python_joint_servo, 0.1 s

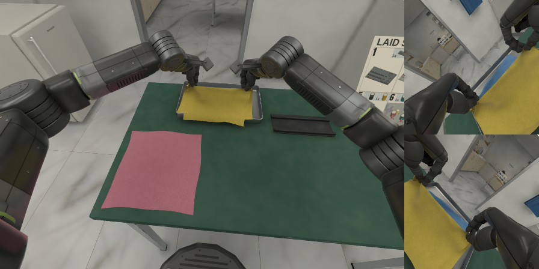R joints 73 25 -62 82 42 -69 35, 644 -93 109, 14 0 -99, 95 26 14, 0, tips 16 41 123, 23 56 125, 7 55 125, -10 43 56, -22 42 51. L joints 83 28 -79 81 50 -60 43, 650 98 110, 15 0 -99, -96 25 -15, 0, tips 14 -42 124, 24 -46 124, 6 -50 125, -11 -43 56, -22 -42 51. Torso joints 284. Base. Head 6 49. Camera 95 8 518, 62 6 -78, 10 -100 0
right.servo_j([1.266, 0.438, -1.081, 1.430, 0.729, -1.199, 0.608])
right.gripper.move(0.000)
right.move_thumb(0.016, 0.041, 0.123)
right.move_index(0.023, 0.056, 0.125)
right.move_middle(0.007, 0.055, 0.125)
right.move_ring(-0.010, 0.043, 0.056)
right.move_little(-0.022, 0.042, 0.051)
left.servo_j([1.451, 0.497, -1.378, 1.412, 0.870, -1.052, 0.748])
left.gripper.move(0.000)
left.move_thumb(0.014, -0.042, 0.124)
left.move_index(0.024, -0.046, 0.124)
left.move_middle(0.006, -0.050, 0.125)
left.move_ring(-0.011, -0.043, 0.056)
left.move_little(-0.022, -0.042, 0.051)
torso.move(0.284)
base.move(0.000, 0.000, 0.000)
head.move(0.098, 0.850)

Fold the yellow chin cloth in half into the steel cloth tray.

right.servo_j([1.268, 0.420, -1.081, 1.379, 0.727, -1.169, 0.585])
right.move_thumb(0.020, 0.071, 0.107)
right.move_index(0.020, 0.040, 0.118)
right.move_middle(0.005, 0.039, 0.117)
right.move_ring(-0.011, 0.042, 0.056)
right.move_little(-0.021, 0.041, 0.051)
left.servo_j([1.447, 0.475, -1.376, 1.357, 0.872, -1.027, 0.720])
left.move_thumb(0.019, -0.077, 0.105)
left.move_index(0.018, -0.031, 0.116)
left.move_middle(0.004, -0.034, 0.115)
left.move_ring(-0.011, -0.044, 0.055)
left.move_little(-0.021, -0.041, 0.052)
head.move(0.101, 0.849)
